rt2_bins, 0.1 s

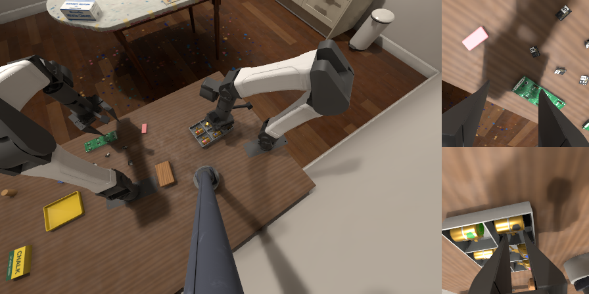R 198 -148 27, -8 30 -95, -97 -25 0, 24. L 321 298 92, -3 -2 -100, -53 85 0, 75. Camera -108 -20 619, 34 -13 -93, -35 -94 0

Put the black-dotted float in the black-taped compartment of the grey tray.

0 129 129 138 129 127 128 173 128 128 128 128 128 128 0
